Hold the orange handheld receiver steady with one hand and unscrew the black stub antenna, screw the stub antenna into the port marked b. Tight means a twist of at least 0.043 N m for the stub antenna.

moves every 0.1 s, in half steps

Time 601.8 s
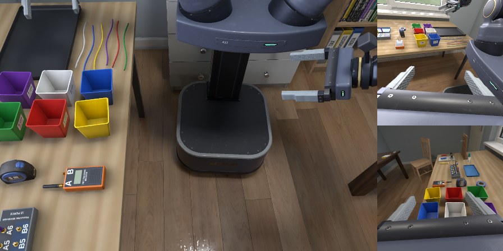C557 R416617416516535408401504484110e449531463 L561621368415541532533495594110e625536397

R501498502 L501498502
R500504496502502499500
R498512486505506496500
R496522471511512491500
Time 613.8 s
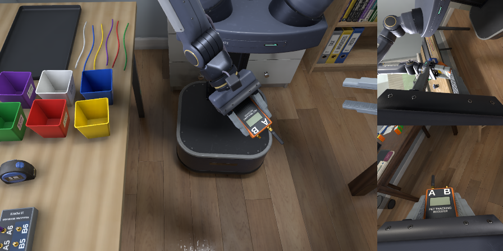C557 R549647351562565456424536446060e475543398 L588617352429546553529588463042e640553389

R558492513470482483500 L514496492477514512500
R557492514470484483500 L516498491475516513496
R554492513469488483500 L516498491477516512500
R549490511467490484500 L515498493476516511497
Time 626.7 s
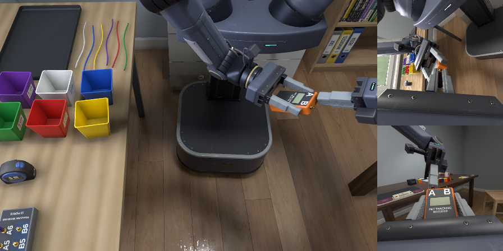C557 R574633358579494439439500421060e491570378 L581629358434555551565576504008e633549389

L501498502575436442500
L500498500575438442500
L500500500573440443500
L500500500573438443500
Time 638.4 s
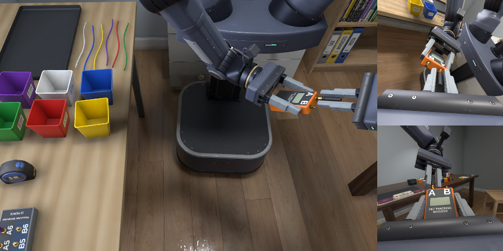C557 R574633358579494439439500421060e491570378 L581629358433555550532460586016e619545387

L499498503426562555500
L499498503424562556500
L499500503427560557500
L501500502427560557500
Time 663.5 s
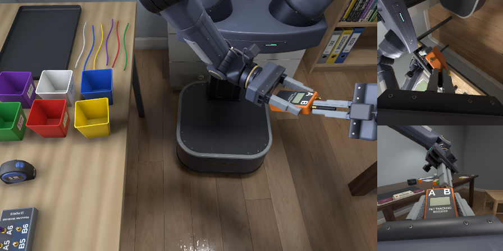C557 R574633358579494439439500421060e491570378 L576629351434555551486558420008e638557386

L499498503425560558500
L499500503428560554500
L498500501427560557500
L498498501433554552500
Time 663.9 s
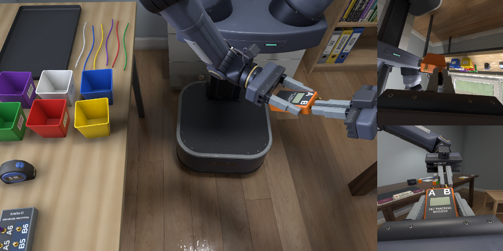C557 R574633358579494439439500421060e491570378 L576629351433554551438498421008e644563386

L499498503456536533500
L499498503482514513500
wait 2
L499498503500500500510
L499498503500500500508
hold
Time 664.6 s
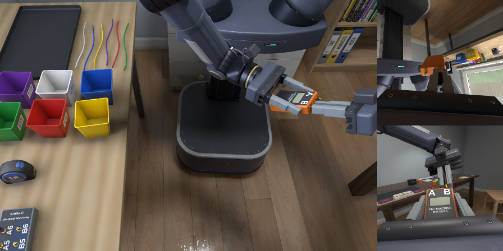C557 R574633358579494439439500421060e491570378 L576629351434555551431481430008e646565386

hold
hold
hold
L499498503505496496500
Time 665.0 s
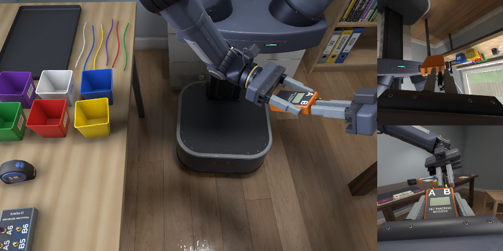C557 R574633358579494439439500421060e491570378 L576629351434555551431481430016e646565386

L499498503530474478500
L499498503557452457500
L498498501570442447500
L498500501571442444500
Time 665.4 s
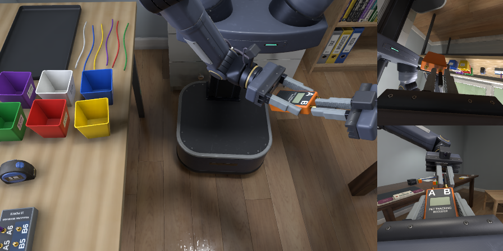C557 R574633358579494439439500421060e491570378 L576629351433555551454523414016e643561386

L499500503573440443500
L499498503573440443500
L499498503572440446500
L499498503572440446500
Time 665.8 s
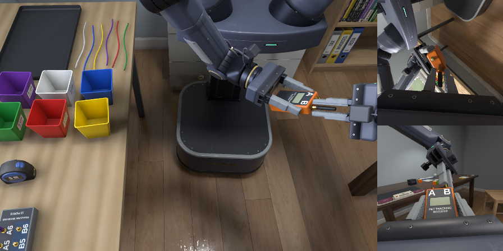C557 R574633358579494439439500421060e491570378 L576629351433555550511574434016e636556386

L499498503572442446500
L499498503573440443500
L500500500573440443500e460484494
L501500502574440445500
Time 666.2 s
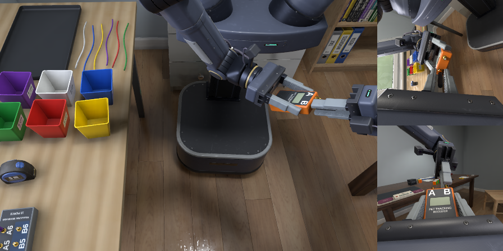C557 R574633358579494439439500421060e491570378 L576629351433555550561579494016e629552385

L499498503574440445500
L499498503572442446500
L499498503571440444500
L499500503571440444500
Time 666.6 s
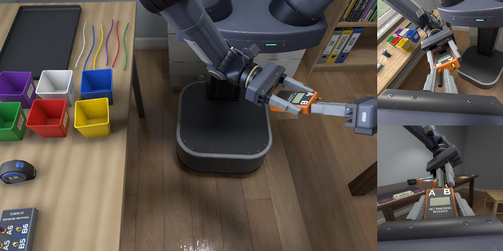C557 R574633358579494439439500421060e491570378 L576629351433555551573535558016e622550384

L499498503572440446500
L499500503572440446500
L499500503572442446500
L499498503572442446500
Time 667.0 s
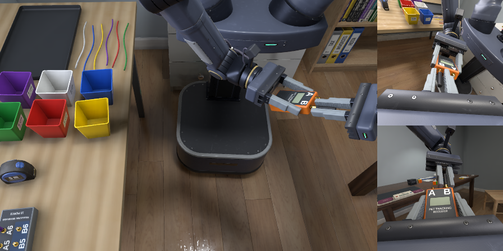C557 R574633358579494439439500421060e491570378 L576629351433555551548479585016e616548384

L498498501573440443500
L499498503573440443500
L499500503571440444500
L501498502573438443500
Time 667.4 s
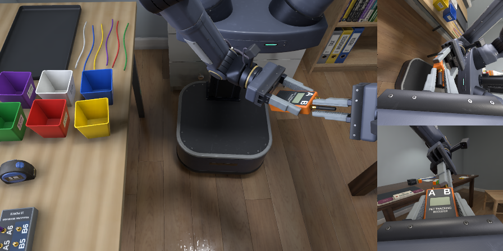C557 R574633358579494439439500421060e491570378 L576629351434555551492427568016e609548383

L499498503572440446500
L499498503569444448500
L499500503544464467500
hold
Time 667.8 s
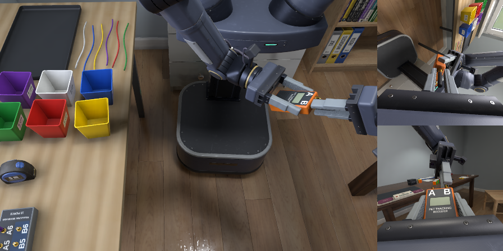C557 R574633358579494439439500421060e491570378 L576629351433555551442419511016e604548383

hold
L501498502500500500484
hold
hold
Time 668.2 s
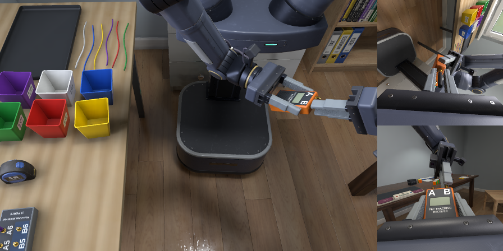C557 R574633358579494439439500421060e491570378 L576629351433554551441420509009e604548383

hold
hold
hold
L501498502493504503500
L501498502469524523500
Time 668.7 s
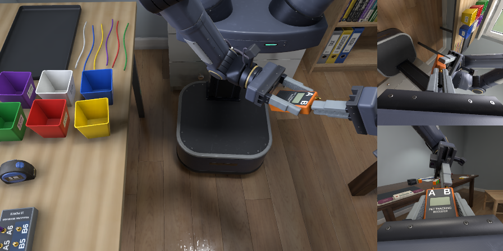C557 R574633358579494439439500421060e491570378 L576629351433555550442419511008e604548383

L499498503443548543500e517502499
L499500503430558553500
L499500503427560557500
L501500502428560554500
